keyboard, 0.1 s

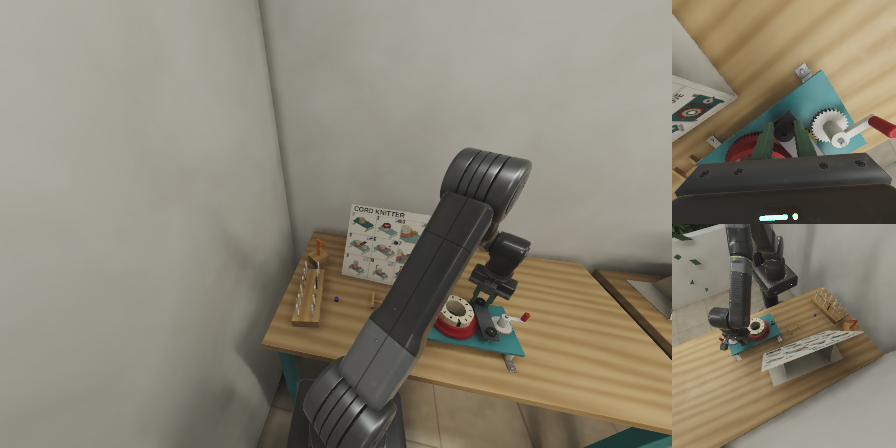R 472 637 472, 0 100 1, 72 0 -69, 27. Base. Camera 1562, 0 57 82, 100 0 0

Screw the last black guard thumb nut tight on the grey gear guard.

> a1 e12 x27
